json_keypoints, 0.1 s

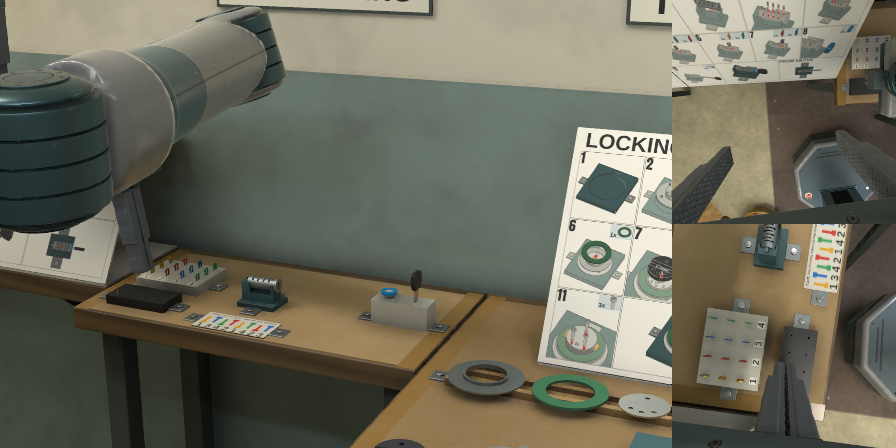R 667 37 53, -1 -18 -98, -100 9 0, 1. L 613 273 306, 0 0 -100, 0 -100 0, 128. Camera -634 -755 590, 89 34 -31, 35 -94 -2
{"right": {"points": [668.8, 58.2, 170.9, 677.9, 36.3, 52.8, 656.7, 38.1, 52.8]}, "left": {"points": [613.1, 272.9, 425.8, 613.0, 198.6, 306.0, 612.8, 346.6, 305.7]}}

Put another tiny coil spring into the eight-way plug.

{"right": {"points": [680.1, -0.1, 187.9, 688.5, -22.0, 69.7, 668.1, -20.2, 69.7]}, "left": {"points": [613.2, 272.4, 425.9, 613.2, 198.2, 306.1, 612.8, 346.2, 305.8]}}
